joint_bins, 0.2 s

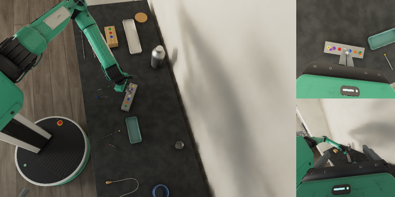R joints 50 29 -19 112 -64 70 -30, 513 -70 1466, -10 99 -7, 99 10 -1, 110. L joints -41 73 9 116 -138 50 -129, 405 532 967, 38 11 -92, 27 -96 0, 0. Torso joints 852. Camera 683 85 2152, -12 37 -92, 85 52 10

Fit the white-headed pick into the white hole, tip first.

128 128 128 128 128 128 128 255 138 126 115 124 124 125 129 1 128
